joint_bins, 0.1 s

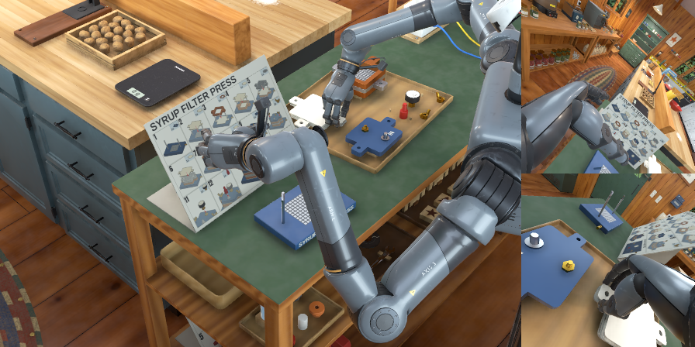R joints 54 87 -75 88 136 -53 -82, 528 -421 38, 0 0 -100, 31 95 0, 28, tips 17 25 124, 26 70 125, 6 70 125, -13 37 59. L joints 27 42 19 124 72 -88 86, 576 216 432, 18 -90 -39, -92 -30 26, 96, tips 17 13 122, 29 -106 123, 6 -107 125, -18 -107 121. Torso joints 710. Base. Camera 111 1253 1294, 28 -71 -65, -94 -35 -3

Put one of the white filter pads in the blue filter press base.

129 132 130 132 128 126 130 35 128 128 128 128 128 128 128 128 128 128 128 128 128 128 128 128 128 128 128 255 128 128 128 128 128 128 128 128 128 128 128 128 128 128 128 128
